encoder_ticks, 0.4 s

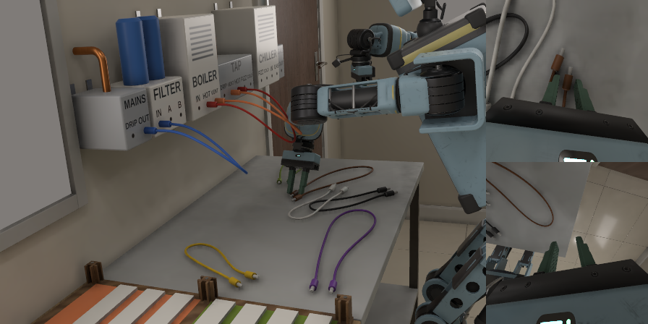R joints 131 77 -91 129 -78 98 -152, 370 -340 229, 0 1 -100, 44 -90 -1, 35. L joints 111 -1 -113 75 81 -92 160, 500 41 16, 8 45 -89, 99 -15 1, 29. Torso joints 410. Base. Camera -46 1656 613, 39 -88 -28, -92 -39 -7
3540,2919,1010,3519,1155,3159,316,35,3314,2033,766,2902,2968,999,3871,29,410,0,0,2048

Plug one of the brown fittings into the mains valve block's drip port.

3541,2918,1010,3519,1155,3159,316,35,3314,2033,766,2901,2968,999,3869,0,410,0,0,2048
